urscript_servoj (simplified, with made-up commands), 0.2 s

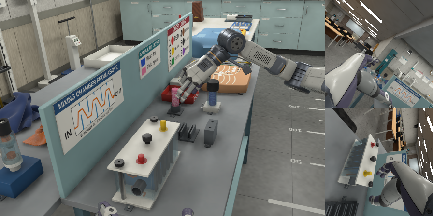R joints 20 71 5 112 80 -71 -44, 529 -421 249, 45 -28 -85, 57 82 3, 61, tips 15 9 125, 23 85 125, 7 84 125, -10 40 66, -21 39 60. L joints 23 22 17 118 72 -56 48, 563 233 368, 35 -94 -3, -90 -32 -31, 96, tips 15 12 123, 21 -106 124, 4 -106 125, -13 -107 122, -28 -104 102. Torso joints 678. Base. Camera 501 525 674, 11 -89 -45, -99 -10 -4
right: servoj([0.3534, 1.2351, 0.0824, 1.9532, 1.4040, -1.2458, -0.7683])
right: rq_move(94)
right: set_thumb([0.015, 0.009, 0.125])
right: set_index([0.023, 0.085, 0.125])
right: set_middle([0.007, 0.084, 0.125])
right: set_ring([-0.010, 0.040, 0.066])
right: set_little([-0.021, 0.039, 0.060])
left: servoj([0.3979, 0.3837, 0.2887, 2.0658, 1.2627, -0.9698, 0.8382])
left: rq_move(0)
left: set_thumb([0.015, 0.012, 0.123])
left: set_index([0.021, -0.106, 0.124])
left: set_middle([0.004, -0.106, 0.125])
left: set_ring([-0.013, -0.107, 0.122])
left: set_little([-0.028, -0.104, 0.102])
set_torso([0.678])
set_base([0.000, 0.000, 0.0000])

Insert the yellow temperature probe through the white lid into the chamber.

halt
